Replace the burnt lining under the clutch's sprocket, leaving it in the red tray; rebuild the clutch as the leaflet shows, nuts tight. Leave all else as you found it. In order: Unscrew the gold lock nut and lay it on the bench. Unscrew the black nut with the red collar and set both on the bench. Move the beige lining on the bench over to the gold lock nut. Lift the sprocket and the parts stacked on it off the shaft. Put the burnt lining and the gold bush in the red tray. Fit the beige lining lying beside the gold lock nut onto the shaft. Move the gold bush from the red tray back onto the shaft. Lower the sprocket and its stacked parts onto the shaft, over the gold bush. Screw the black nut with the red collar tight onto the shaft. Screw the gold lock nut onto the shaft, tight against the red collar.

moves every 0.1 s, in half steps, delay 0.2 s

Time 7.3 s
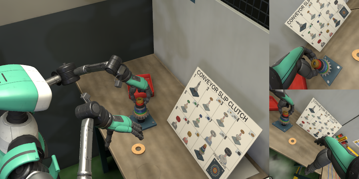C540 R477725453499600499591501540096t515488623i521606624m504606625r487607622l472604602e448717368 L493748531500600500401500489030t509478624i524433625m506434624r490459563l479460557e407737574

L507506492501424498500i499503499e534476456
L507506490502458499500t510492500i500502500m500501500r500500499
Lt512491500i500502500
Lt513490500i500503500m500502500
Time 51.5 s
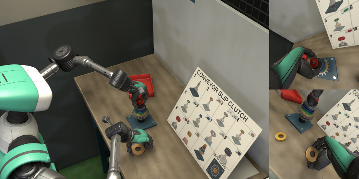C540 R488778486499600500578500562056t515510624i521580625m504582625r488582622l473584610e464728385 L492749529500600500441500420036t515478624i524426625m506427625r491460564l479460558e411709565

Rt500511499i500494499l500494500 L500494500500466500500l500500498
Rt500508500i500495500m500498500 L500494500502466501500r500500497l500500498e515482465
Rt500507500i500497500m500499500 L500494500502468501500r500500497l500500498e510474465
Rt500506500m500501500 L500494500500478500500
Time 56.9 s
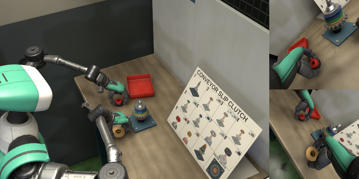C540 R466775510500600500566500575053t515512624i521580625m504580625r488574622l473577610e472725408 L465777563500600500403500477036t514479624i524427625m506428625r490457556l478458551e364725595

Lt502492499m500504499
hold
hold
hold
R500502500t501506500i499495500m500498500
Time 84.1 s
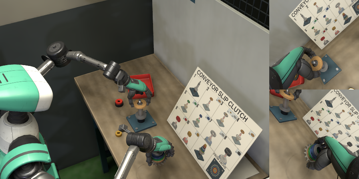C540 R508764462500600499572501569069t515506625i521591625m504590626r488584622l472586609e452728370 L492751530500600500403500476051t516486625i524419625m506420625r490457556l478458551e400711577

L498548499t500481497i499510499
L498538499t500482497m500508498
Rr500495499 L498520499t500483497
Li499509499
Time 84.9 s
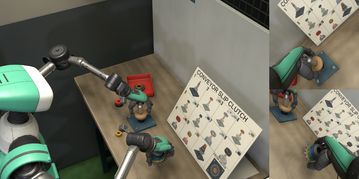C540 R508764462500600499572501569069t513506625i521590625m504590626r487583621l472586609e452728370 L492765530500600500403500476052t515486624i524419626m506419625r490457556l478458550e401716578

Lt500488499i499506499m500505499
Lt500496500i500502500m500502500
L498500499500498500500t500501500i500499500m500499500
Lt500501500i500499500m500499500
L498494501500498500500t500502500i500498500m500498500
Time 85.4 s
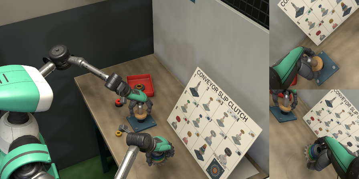C540 R508764462499600499572501569069t514506624i521590625m504590626r487583621l472586609e452728370 L492765530500600500403500476053t515487625i524418625m506419625r490457556l478458550e401716578

L498474501t500502500i500498500m500498500
L498446499t500506500i500495500m500495500r500501501l500501501
L498416499t500506500i500495500m500495500r500501502l501503503
L500398500i500497500r500502506l500501504e498456487
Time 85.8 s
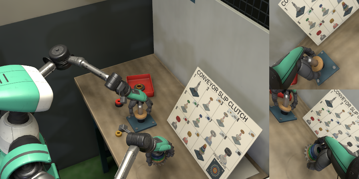C540 R508764462499600499572501569069t514506624i521590625m504590626r487583621l472586609e452728370 L492764530500600500403500475058t515489625i524416626m506417625r490457556l478458550e401716578

L500392508500496500500r500501504l501501503
L498402520500492500500r500501507l501500506
L498444556500482500500r500501505
L499484589500472500500r500501504
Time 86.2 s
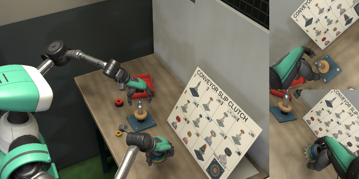C540 R508764462500600499572501569069t514506624i521590625m504590626r487583621l472586609e452728370 L492745530500600500403500474068t515495625i524412626m506412625r490459560l478460554e400708576

L499510608500464500500e475504522
Rt504537494m500487498 L499514610500462500500r500500501l500500501e473504521
L497516610502464501500e478506518
L498522606502466501500e482514518
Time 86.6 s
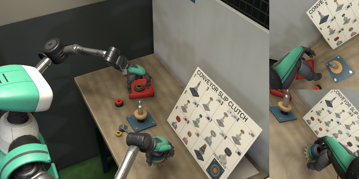C540 R508764462499600499572501569069t514506624i521590625m504590626r487583621l472586609e452728370 L492739546500600500409500458068t515495625i524412626m506412625r490460565l479461559e396707578

L498530604500470500500e485516516
Rt501537494r501500500 L498546599500476500500e484522518
L498560591502484501500
L499570581502490499500
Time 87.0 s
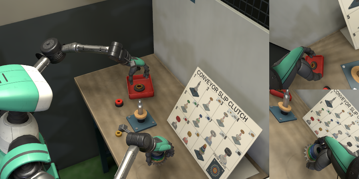C540 R507764462500600499572501569069t516506624i521590625m503590626r487582621l472586609e452728370 L492744567500600500422500437068t515495625i524412626m506412625r490460566l478461560e393709582

Rr500498500 L497576572
L495578567
L496570549
Rt501537494r500499500 L498554527e494518507
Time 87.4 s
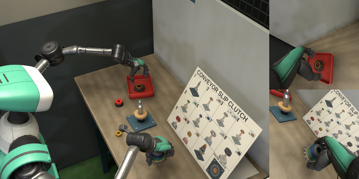C540 R508764462500600499572501569069t516506624i521590625m503590626r488583621l472586609e452728370 L492757585500600500427500431068t515495625i524412626m506412625r490460566l478461560e389716586

L499528510e495506503
hold
hold
hold
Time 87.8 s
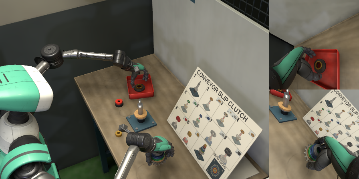C540 R508764462499600499572501569069t516506624i521590625m503590626r487582621l472586609e452728370 L491769592500600500427500431068t515495625i524412626m506412625r490460566l478461560e388720587

hold
L500504500t500498500i500502500m500503500
Rt500537494 L498508499t500492500i500508500m500508500
L498512499t500489500i500511500m500512500
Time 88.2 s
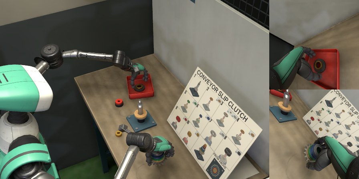C540 R508764462500600499572501569069t515506624i521590625m503590626r487582621l472586609e452728370 L491769592500600500427500431068t515495625i524412626m506412625r490460566l478461560e388720587

L496512499t500489500i500512500m500512500
L498512499t500491500i500505500m500505500
L500512500t500497500i500505500m500504500
L505508504t500497500
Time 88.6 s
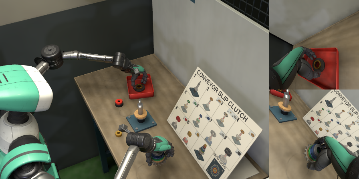C540 R508764462500600499572501569069t514505624i521590625m503590626r487583621l472586609e452728370 L491772592500600500427500431044t515484625i524424626m506425626r490460566l478461560e388721588

L510504509m500503499
L512500514t500493499i499505499m500504499r500500498l500500498
L512500514t501488498i499506499m500505499r500500497l501500497
L512500514t500499500i500499500m500499501r500500501l501500500
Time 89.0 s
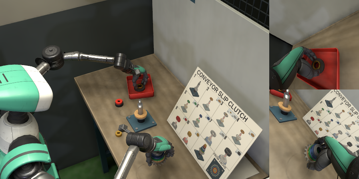C540 R507764462500600499572501569069t514505624i521590625m503590626r487583621l472586609e452728370 L493773593500600500427500431038t515481625i524427626m506428625r490460566l478461560e389722587

L513500512m500497501r500500502
L508500509500498500500t499505501i500496501m500496501l500500502
L501502502i500499500m500498500
L498506499
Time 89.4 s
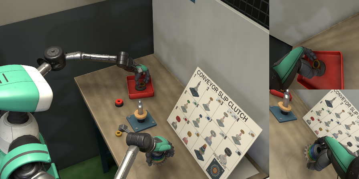C540 R507764462500600499572501569069t514505624i521590625m503590626r487583621l472586609e452728370 L495773595500600500427500431036t515479625i524428625m506428625r490460566l479461559e391723586

L498510499
L498510501500502500500t500501500
hold
hold
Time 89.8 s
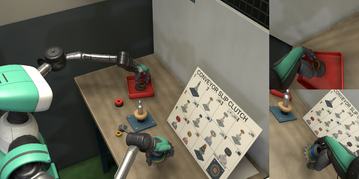C540 R507764462500600499572501569069t514505624i521590625m503590626r487583621l472586609e452728370 L495773596500600500428500431037t515479625i524427625m506427625r490460566l479461560e392723586

hold
L498504499
L500498500
L501498502t499501500
L503498505
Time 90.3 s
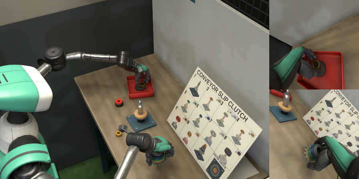C540 R507764462500600499572501569069t514505624i521590625m503590626r487583621l472586609e452728370 L495773596500600500427499431037t515479624i524427625m506427625r490460566l479461560e392723586

L501500502
L500502500501498498500
L498506499t500499500
L498508499500500500500
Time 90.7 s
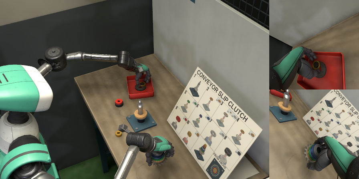C540 R507764462500600499572501569069t514505624i521590625m503590626r487583621l472586609e452728370 L496773596500600500427500431038t515481624i524427625m506427625r490460566l479461560e392723585

hold
Lt501500500
hold
hold
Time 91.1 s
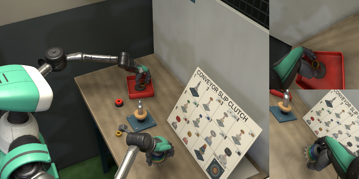C540 R508764462500600499572501569069t514505624i521590625m503590626r487583621l472586609e452728370 L496775596500600500428500431037t514479624i524427625m506427625r490460566l479461560e392723586

Lt500495500i500505500m500505500
hold
L498498499500498500500t500495500i500505500m500505500
Lt500501500i500505500
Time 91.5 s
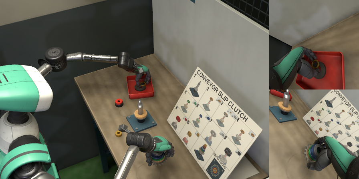C540 R508764462500600499572501569069t514505624i521590625m503590626r487583621l472586609e452728370 L496775596500600500428500431032t515477624i524430625m506429625r490460566l479461560e392723586

L500498500500498500500t500495499i500502500m500502499r500500499
Lt501489497i499503499m500504498r500500497l500500498
Lt501485497i499503499m500505498
Lt501490498m500504499r500500497l501500497
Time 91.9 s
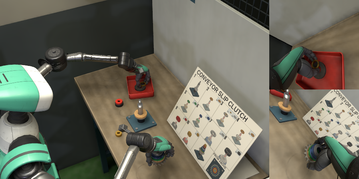C540 R508764462500600499572501569069t514505624i521590625m503590626r487583621l472586609e452728370 L496775596500600500429500430029t515476624i524433626m506432625r490460566l479461560e392723585

Lt501490498i499505498m500506498r500500497
L498488501i499506498r500500497l501499497
Rt503537494 L498468501r500500497e496482499
L498442493r500500497l500500498e497472497
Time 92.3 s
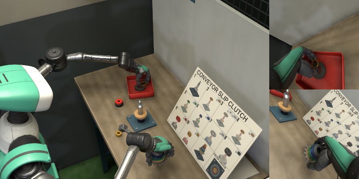C540 R508764462500600499572501569069t514505624i521590625m503590626r487583621l472586609e452728370 L496775596500600500429500430027t515474624i523432625m506431625r490460562l479461556e393723585

L497420480500504500500t501489497l500500498e497466495
L496416457500510500500r500499497l500500498
L495424434500518500500t501488497l500499498
L494440415500522500500
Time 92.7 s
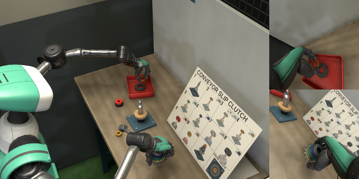C540 R508764462499600499572501569069t515505624i521590625m503590626r487583621l472586609e452728370 L496762594500600500427500431027t515474624i523432625m506431625r491460559l479460553e392719585

L494450408500524500500m500507498r499499499l500499499
L493452404500524500500t501487497i499507499l500499499e505476491
L494454402500524500500t501486497r499499499e508476488
L494454402499524502500r500499499e511474484
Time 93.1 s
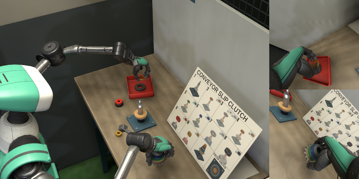C540 R508764462499600499572501569069t515505624i521590625m503590626r487583621l472586609e452728370 L495751577500600500418500443027t515474624i523432625m507432625r490459557l479459552e392714584

L494456402498526501500
L492464402498524499500
L493474398500524500500
L493484398500522500500
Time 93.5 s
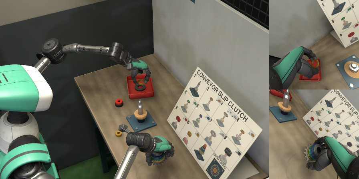C540 R508764462500600499572501569069t515505624i521590625m503590626r487583621l472586609e452728370 L494743559500600500410500456027t515474624i523432625m507431625r490458556l478458551e394709581

L492494400500520500500e524488476
L492500414498516499500e521490479
L494502436498512499500e515492484
L497500462498508499500
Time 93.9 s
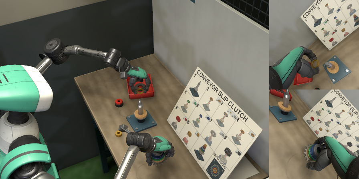C540 R508764462500600499572501569069t515505624i521590625m503590626r487583621l472586609e452728370 L493740536500600501404500472027t515474624i523432625m507431625r490458556l478458551e398707577

L497500482
L497500497
hold
hold
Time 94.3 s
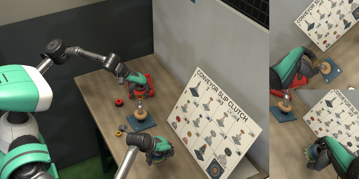C540 R507764462500600499572501569069t515505624i521590625m503590626r487583621l472586609e452728370 L493740529500600500403500477027t515474624i523432625m507431625r490458556l478458551e400706575

hold
Rt501537494m502488499 L498510499t500483495i499509497m499509497
L497524497t501474491i499513496m499513495
L496538499t502473491i499514496m499514495
L498542499t503473491r500499500
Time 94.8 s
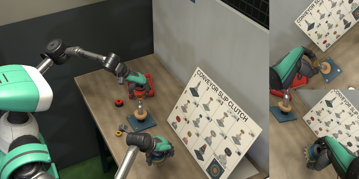C540 R508764462500600499572501569069t515505624i521590625m503590626r487583621l472586609e452728370 L492740529500600500403500477027t515474624i523432625m507431625r490458556l478458551e400706575

L498536499
L498524499
L498510499500500500500
hold
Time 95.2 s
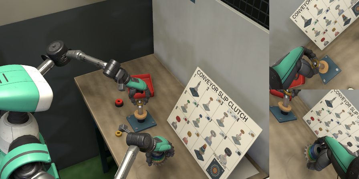C540 R508764462499600499572501569069t514506624i521590625m504590626r487583621l472586609e452728370 L492749529500600500403500477026t514474624i525434625m506432625r490457556l478458551e401710576

hold
hold
L498514499t504474491i497512496m500513495
L498532499t503477493i498510497m500511496
L498544499t503480494i498509497m500510496
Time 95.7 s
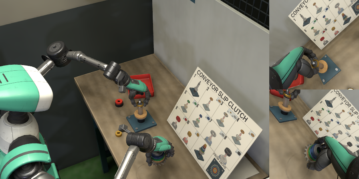C540 R508764462500600499572501569069t514506624i521590625m504590626r487583621l472586609e452728370 L492750529500600500403500477026t514474624i525434625m506432625r490457556l478458551e401710576

L498544499t502482495i499509498m500509497e501510502
L498536499t502483495i499508498
L496526499t501484496m500508498
Rt503537494m500487498 L498514499
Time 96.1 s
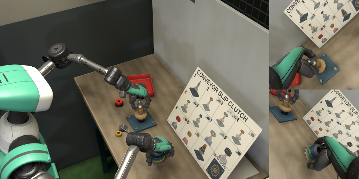C540 R508764462499600499572501569069t514506624i521590625m504590626r487583621l472586609e452728370 L492757529500600500403500477026t515474624i524433625m506432625r490457556l478458551e401713577

Lt501485496
L498500499i498508498
Li498507498
hold
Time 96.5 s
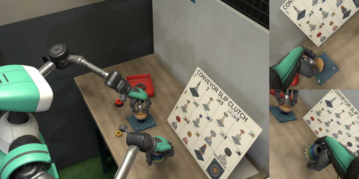C540 R507764462500600499572501569069t515505624i521590625m504590626r487583621l472586609e452728370 L492762529500600500403500477026t515474624i524433625m506432625r490457556l478458551e401714577

Lt501493498i500504499m500504499
L498500499500498500500t499500500i501500500m500501500
Lt500501500i500499500m500499500
L498500499500498500500t500501500i500498500m500498500
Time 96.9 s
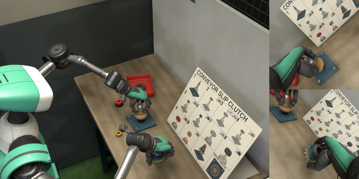C540 R508764462500600499572501569069t515505624i521590625m504590626r487583621l472586609e452728370 L492762529500600500403500477027t515474624i524433625m506432625r490457556l478458551e401714577

L498486499t500502500i500498500m500497500
L498460499t500503500i500497500m500497500
R496486507 L500428500t500508500i500492500m500492500r500502503l500502502
R492472521 L498402499t500512500i500487500m500488500r500503504l501503503e497462489
